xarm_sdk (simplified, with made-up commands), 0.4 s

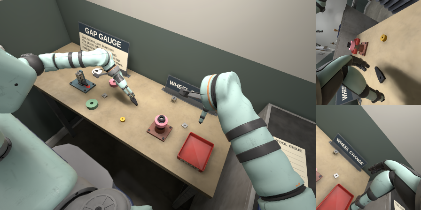R 485 -280 1094, 0 0 -100, 100 0 0, 81, tips 13 -10 103, 18 89 104, 3 90 105. L 535 121 882, 35 -14 -93, 30 95 -3, 70, tips 13 2 104, 18 -80 105, 4 -80 105. Base. Camera 111 -298 1507, 55 30 -78, 56 -83 8
right.set_servo_cartesian([485.4, -280.0, 1094.3, -179.9, 0.0, 90.0])
right.set_gripper_position(850)
right.move_thumb(12.6, -10.3, 103.3)
right.move_index(17.8, 89.0, 104.3)
right.move_middle(3.4, 89.6, 105.3)
left.set_servo_cartesian([535.2, 120.7, 881.8, -178.1, 21.9, 163.2])
left.set_gripper_position(739)
left.move_thumb(12.6, 2.2, 104.3)
left.move_index(17.8, -80.4, 105.1)
left.move_middle(3.5, -80.5, 105.3)
base.move(0.0, 0.0, 0.0)

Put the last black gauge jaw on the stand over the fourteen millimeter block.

right.set_servo_cartesian([485.3, -280.5, 1094.2, -179.9, 0.0, 90.0])
left.set_servo_cartesian([547.9, 78.3, 871.0, -177.9, 23.9, 161.0])
left.move_thumb(12.7, 1.8, 104.1)
left.move_index(17.8, -80.9, 105.0)
left.move_middle(3.6, -80.8, 105.3)
base.move(0.0, -0.1, 0.0)
